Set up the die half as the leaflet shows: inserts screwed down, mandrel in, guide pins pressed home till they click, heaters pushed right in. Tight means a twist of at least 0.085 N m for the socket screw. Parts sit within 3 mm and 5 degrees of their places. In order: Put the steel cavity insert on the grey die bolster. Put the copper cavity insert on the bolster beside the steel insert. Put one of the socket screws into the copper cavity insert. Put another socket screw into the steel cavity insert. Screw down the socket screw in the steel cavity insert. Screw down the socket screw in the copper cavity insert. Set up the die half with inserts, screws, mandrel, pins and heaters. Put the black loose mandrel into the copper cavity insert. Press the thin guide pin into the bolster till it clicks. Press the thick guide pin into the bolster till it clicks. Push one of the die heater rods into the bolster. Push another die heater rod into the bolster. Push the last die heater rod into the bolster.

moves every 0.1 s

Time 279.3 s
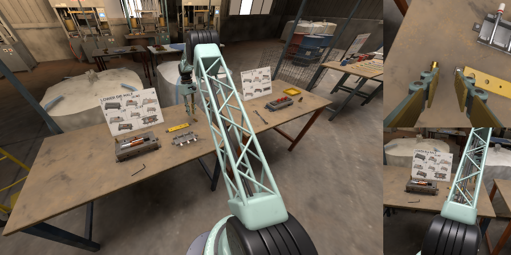C542 R499671486515595473420496440034e509534404

R520528521498510493500
R513524511500505495500
R506520504
R502511499
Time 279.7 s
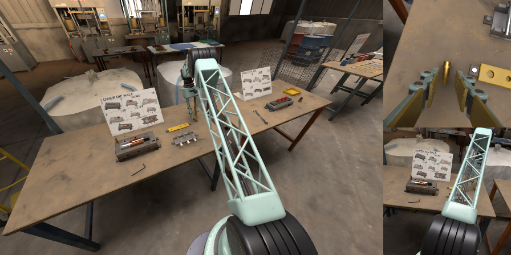C542 R504680491518594470416499446034e510550412

hold
hold
hold
R501508499500499500496
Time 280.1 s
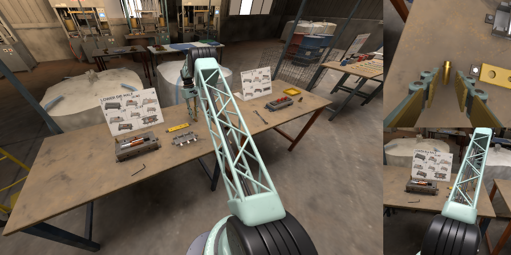C542 R504681491518594471416500446034e510549411

R503516498
R503519498
R502514499
R501508499
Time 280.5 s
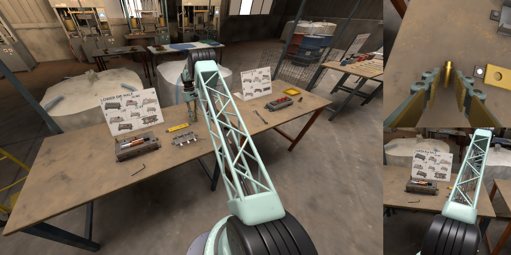C542 R505688490519594471416500445030e510552412

R501504499
hold
R500500500
hold
R500501500500499500470
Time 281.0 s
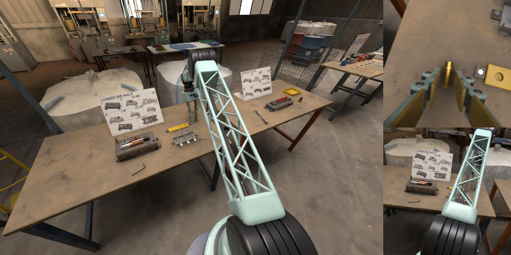C542 R505688490519594471416500445030e510552412

R500500500
R500500500500500500500
hold
hold
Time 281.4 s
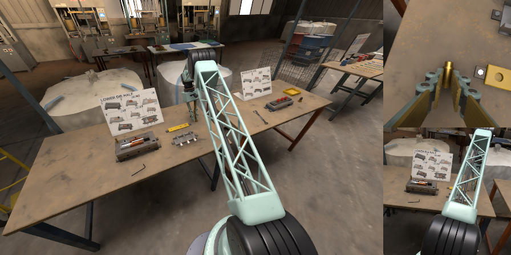C542 R505688490519594471417500445017e510552412

hold
hold
hold
R498489498499499501500
R495479494497496503500
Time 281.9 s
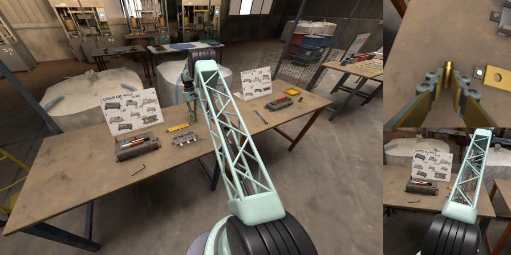C542 R505686489518594471417498444017e510551412

R485475483492490510500
R475481472487484517500
R469486464484481523500
R467487461483480526500
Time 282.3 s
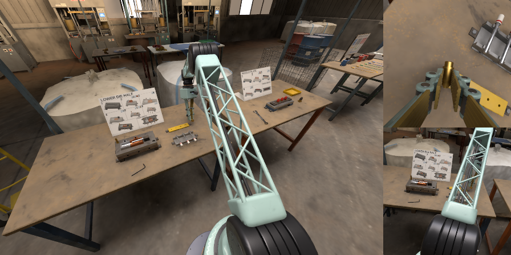C542 R494678477505591459437471428017e511545410

R467487460484481529500
R466487460486482530500
R466487459488483532500
R465486460490484533500
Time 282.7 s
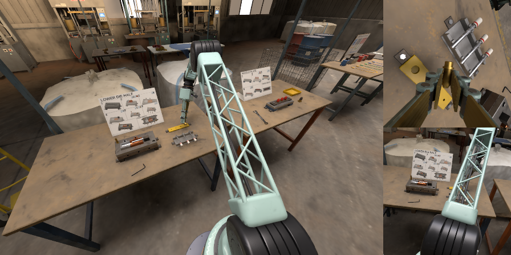C542 R480673460483581443477441423017e513543410

R465486460492486534500
R465487459494487535500
R465487460497489535500
R465486460499491535500
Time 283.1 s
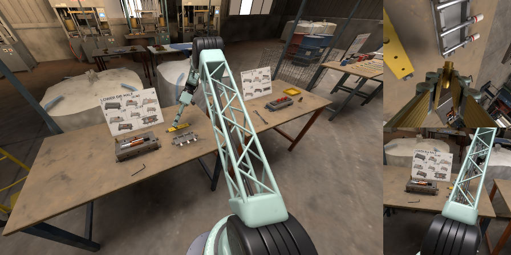C542 R465668443460564434522437425017e515540409

R466485460501493535500
R466486460504495535500
R467487461506497534500
R466486460508498533500
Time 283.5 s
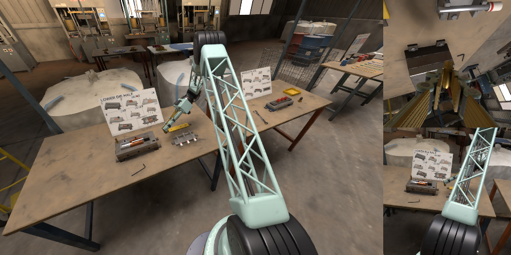C542 R451662426438544435553463424017e516535407

R467486461510500531500
R468488463511502528500
R475497471509502522500
R482507480507502516500
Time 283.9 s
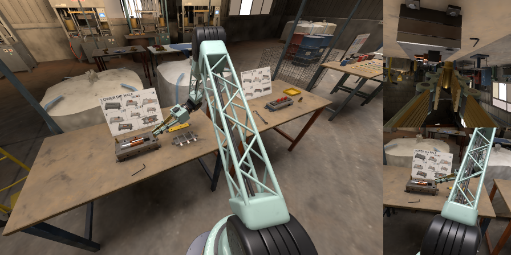C542 R439659413423529442559495419017e515531405

R491514489503501509500
R497516495501500504500
R500511499
R500504500
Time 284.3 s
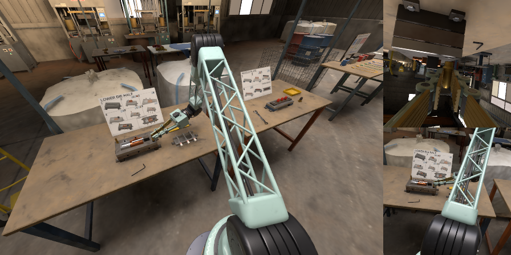C542 R438664410422525443559500419017e514537407

hold
hold
hold
R500502500
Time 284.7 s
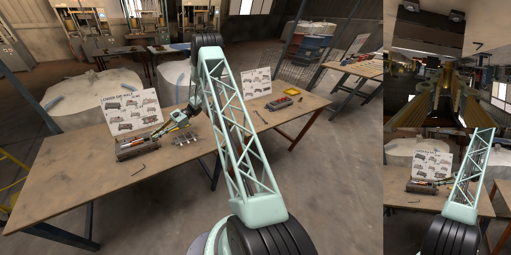C542 R438664411422526443559500419017e514536407

R499504500499500501500
R499505500
R499506501
R500506500
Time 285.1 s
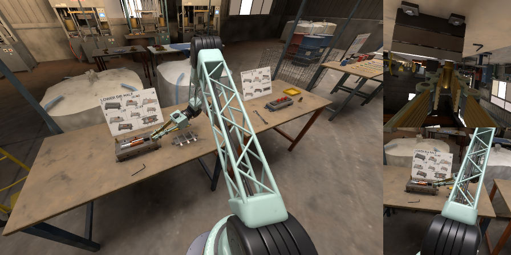C542 R437666411422524443559500419017e513539408

R500505500
R500505500
R500506500
R499507500
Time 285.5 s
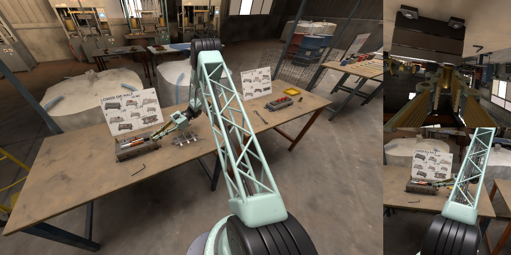C542 R437668411421524443559500419017e513541409

R499508499
R498509499
R498510499
hold
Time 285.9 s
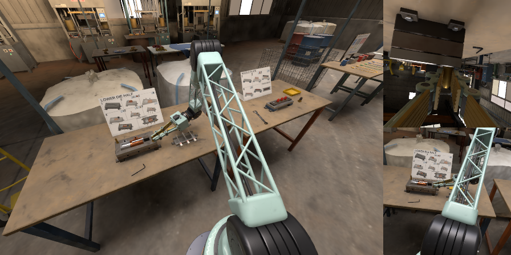C542 R437669411421523443559500419017e513542410

R499501501500500500500
R499500500
hold
hold
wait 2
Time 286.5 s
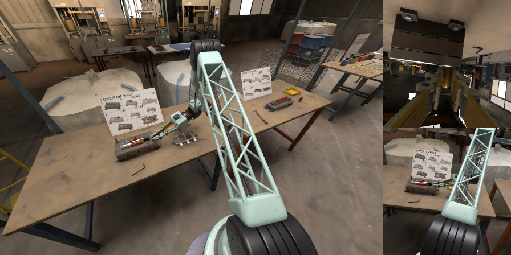C542 R437669411421524443559500419017e513542409

R499501500501500500514
hold
hold
hold
